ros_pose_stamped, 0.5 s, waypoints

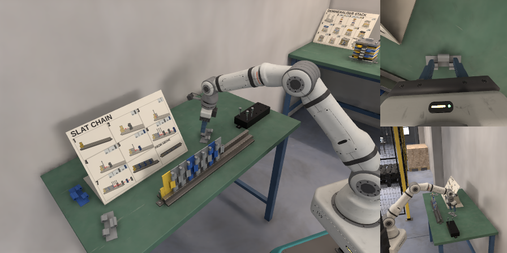R 454 -548 56, 15 -11 -98, -49 -87 3, 48. Base. Camera 766 409 782, -20 -79 -58, -96 29 -6
pose: {position: {x: 0.4539, y: -0.5476, z: 0.0564}, orientation: {x: 0.964, y: -0.250, z: 0.085, w: 0.037}}
gripper: {position: 0.0478}
base: {forward: 0.0000, left: 0.0000, turn_left: 0.000}

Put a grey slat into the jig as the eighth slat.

pose: {position: {x: 0.4623, y: -0.5357, z: 0.0690}, orientation: {x: 0.996, y: 0.014, z: -0.045, w: 0.079}}
base: {forward: 0.0000, left: 0.0000, turn_left: 0.001}
